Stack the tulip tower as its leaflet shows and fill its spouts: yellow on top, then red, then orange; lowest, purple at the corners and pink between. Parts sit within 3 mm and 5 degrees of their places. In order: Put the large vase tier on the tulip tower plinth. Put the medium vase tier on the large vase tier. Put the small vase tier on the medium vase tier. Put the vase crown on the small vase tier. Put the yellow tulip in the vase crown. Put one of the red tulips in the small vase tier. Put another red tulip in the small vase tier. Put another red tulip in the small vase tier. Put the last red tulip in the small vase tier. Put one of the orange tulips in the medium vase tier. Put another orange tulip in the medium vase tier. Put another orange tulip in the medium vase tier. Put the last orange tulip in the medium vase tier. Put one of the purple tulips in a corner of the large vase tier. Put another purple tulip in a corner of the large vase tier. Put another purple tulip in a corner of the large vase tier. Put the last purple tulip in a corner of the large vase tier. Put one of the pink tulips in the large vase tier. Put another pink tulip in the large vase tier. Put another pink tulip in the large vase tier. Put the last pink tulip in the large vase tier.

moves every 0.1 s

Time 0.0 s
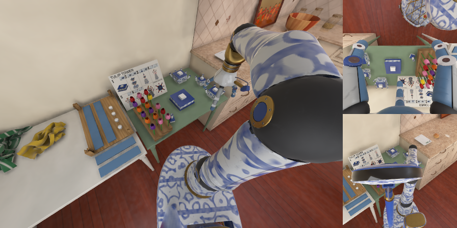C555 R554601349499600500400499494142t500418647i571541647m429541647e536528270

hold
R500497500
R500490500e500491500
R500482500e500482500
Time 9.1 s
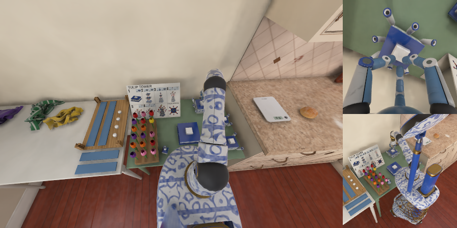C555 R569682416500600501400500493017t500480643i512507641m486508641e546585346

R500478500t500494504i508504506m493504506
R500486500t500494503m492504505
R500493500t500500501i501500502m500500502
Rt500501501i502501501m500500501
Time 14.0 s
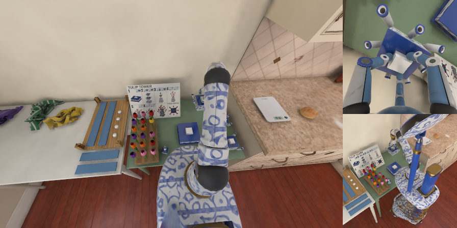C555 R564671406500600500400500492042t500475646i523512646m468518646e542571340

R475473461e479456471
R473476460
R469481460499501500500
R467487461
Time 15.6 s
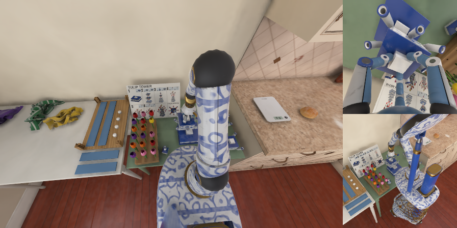C555 R526669361500600501400500495042t500475646i523512646m468518646e523541311

hold
R506500491501500501500
R513503482
R517505475500501501500e507495494
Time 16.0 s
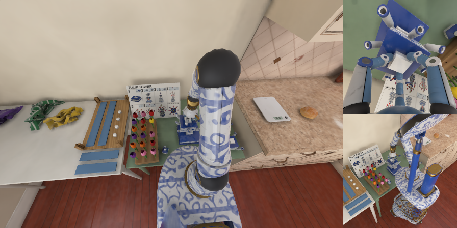C555 R530670356499600502400499495042t500475646i523512646m468518646e525540310

R516506476e507496495
R511510483
R506513491
R502514497
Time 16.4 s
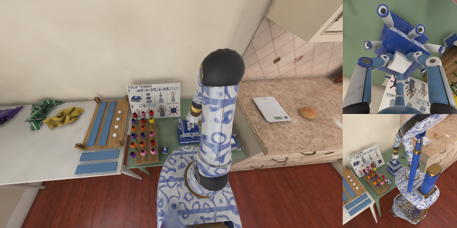C555 R534676350499600501400499495042t500475646i523512646m468518646e527540311

R500513499
R500512499t500510496i484496494
R500511500
R500506500
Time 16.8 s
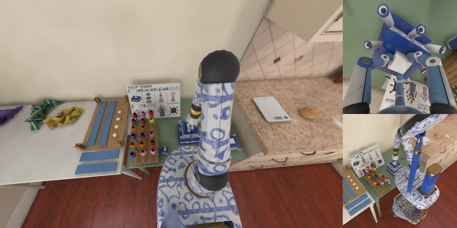C555 R534681350499600501400499495042t500476645i523512645m468518646e528544316

hold
R499502500500500501500
hold
hold
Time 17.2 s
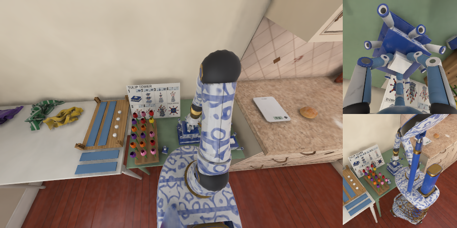C555 R534681350498600502400498495042t500475645i523512645m468518646e529544316

R499503500t500507498i488497496m514493496
Rt500502499i496499499m505498499
R499502500t500499500i501500500m499500500
Rt500499500i501501500m499501500
R500501500500500500500t500498500i501501500m499501500
R500499500t500497500i502502500m498501500
R499492500t500492501i506505501m495503500
R500483499t500485501i513509501m491506500
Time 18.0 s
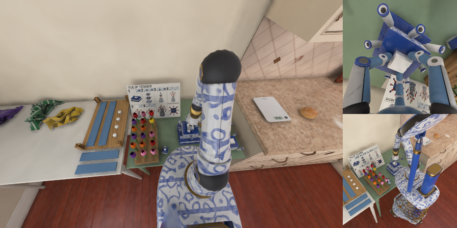C555 R534679350498600501400498495051t500471645i527514646m465519646e528543314

R503480498500502500500i511507501m494504500
R507481498500505500500i507504500m498502500
R515479496499510500500i502501500m502500500
R523475493499514500500m503499500
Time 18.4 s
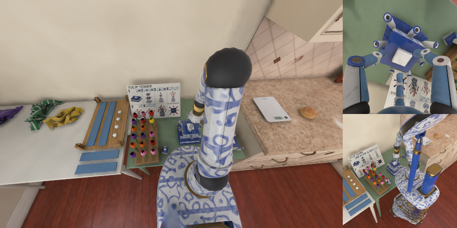C555 R537670349498600502400498503071t500458646i537521646m460523646e529538306

R526474491500517500500m504498500
R527476490499518500500
R529479490499518500500
R531482490499518499500
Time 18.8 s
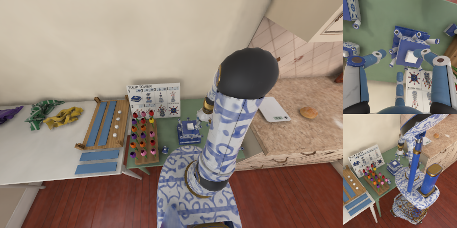C555 R549660345498600502404497529069t500458646i537521646m463521646e533533296

R533487489499518499500
R534491489499518500500
R537495488499518500500
R539499487499518499500
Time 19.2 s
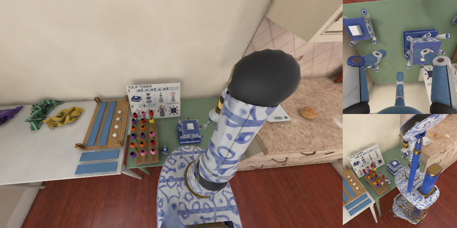C555 R564655339498600501416498554069t500458646i537521646m463521646e536532292

R540503487499518499500e506504510
R540506487500518499500
R539509487500518499500
R538511487499518499500
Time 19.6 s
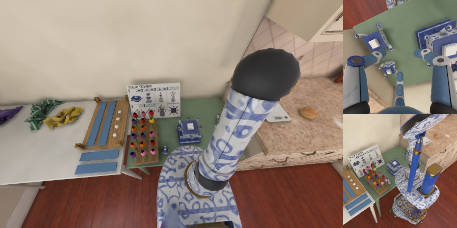C555 R581658334499600501433498575069t500458646i537521646m463521646e541534297

R535512489499518499500
R531514491500518500500
R527515492500518500500
R525517493500518499500
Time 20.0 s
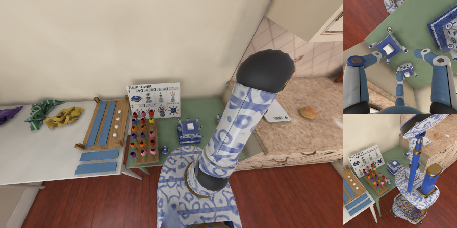C555 R595664329499600501456499590069t500458646i537521646m463521646e548539306

R522519495500518499500
R518520495500518499500
R516521496500517499500
R515521497500515500500
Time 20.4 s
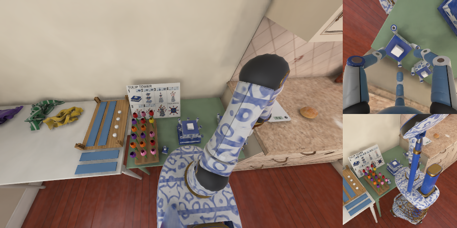C555 R603673327500600500481500598069t500458646i537521646m463521646e556545313

R511519497500511500500
R507515498500507499500e508511511
R503508499500504499500
hold
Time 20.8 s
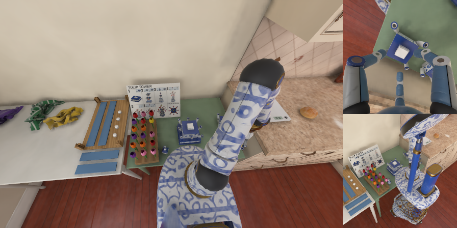C555 R607679326500600500494500600069t500458646i537521646m463521646e560550318

hold
hold
hold
hold
R499500501
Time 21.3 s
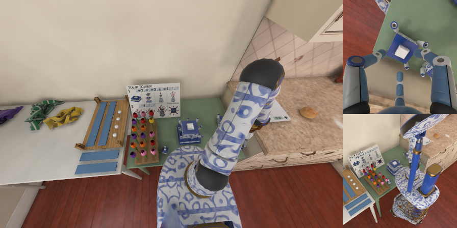C555 R607679326500600500494500600069t500458646i537521646m463521646e560550318

hold
hold
hold
R501510503500499501500t500504500i496498500m504497500
R502520507
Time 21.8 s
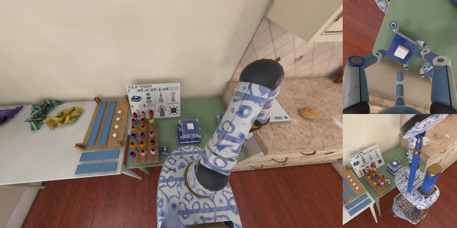C555 R607681327500600500493500600067t500459646i536521646m464521646e561551319

R503526507500499500500t500504500i496498500m504498500
R502527504t500501500
R501523502t500506499i492496498m508496498
R500518501t500501500i498499500m502499500
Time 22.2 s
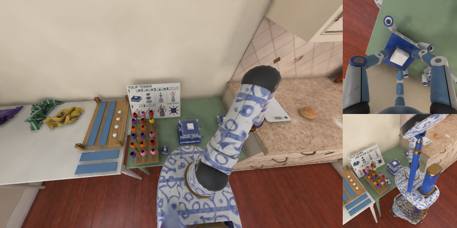C555 R607692329499600500492500600056t500463646i531518646m469518646e567559323

R499510500t500506499i493496498m507496498
Rt500499501i502501501m498501501
hold
R500499500500499500500m496502501
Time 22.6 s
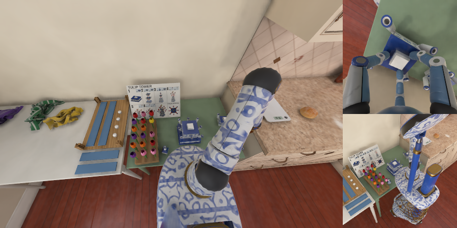C555 R607695329500600500492500600052t500465646i529517646m471517646e569560323

hold
R500500500t500503500i498499500m502499500
Rt500509500i493496500m508496500
R500501500t500512500i490494500m510494500
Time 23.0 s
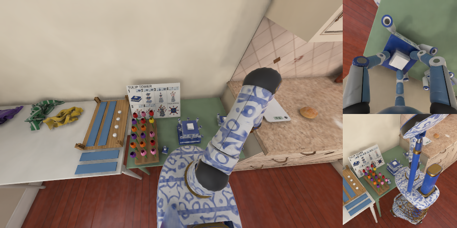C555 R607695329500600500491500600049t500468647i528517646m472516646e569560323

R500501500t500512500i490494500m510494500
R500501500t500508500i498499500m505497500
R500502500t500504498i493497497m506497497
Rt500509495i487493494m512493494
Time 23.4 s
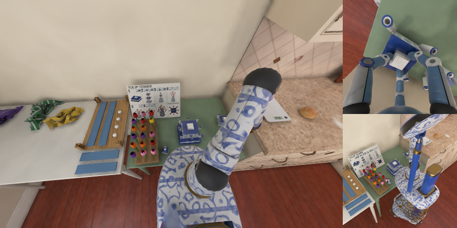C555 R607695329500600500491500600038t500475648i525514647m476514647e570560323

R500503501t500512493i482490491m517490491
R500500501i483491492m516491492
R500490500t500512495m516493493
R500478500i484492493
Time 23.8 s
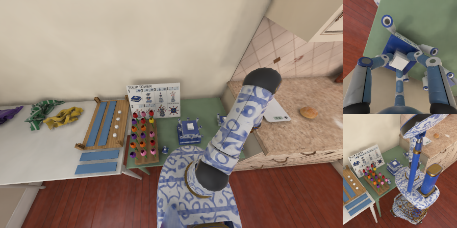C555 R607694329500600500491500600036t500475646i524513646m477513646e568559323

R500470500
R500468499
R500473500e483487494
R500481500e487492497
